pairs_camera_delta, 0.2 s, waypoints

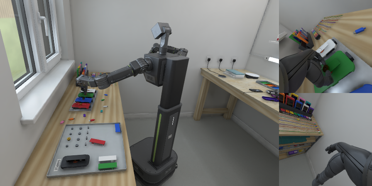R 90 -355 1858, -8 90 42, -66 -36 66, 81, tips 13 -11 103, 20 90 104, 5 89 105, -8 34 55, -18 33 50. L -501 7 1525, -9 90 42, 14 43 -89, 11, tips 16 -23 90, 15 -55 92, 6 -38 60, -8 -34 55, -18 -33 49. Base. Camera 1525, 8 -91 -42

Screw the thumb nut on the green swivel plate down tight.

R: position x=+0 y=+0 z=+0 grip=-1 thumb thumb_x=+0 thumb_y=+0 thumb_z=+0 middle middle_x=+0 middle_y=+0 middle_z=+0 ring ring_x=+0 ring_y=+0 ring_z=-1 little little_x=+0 little_y=+0 little_z=-1 | L: position x=+0 y=+0 z=+0 grip=-11 thumb thumb_x=-1 thumb_y=-7 thumb_z=-1 index index_x=+1 index_y=+8 index_z=-2 middle middle_x=+0 middle_y=+0 middle_z=+0 ring ring_x=+0 ring_y=+0 ring_z=+0 little little_x=+0 little_y=+0 little_z=+0 | base forward=+0 left=+0 turn_left=+0.0
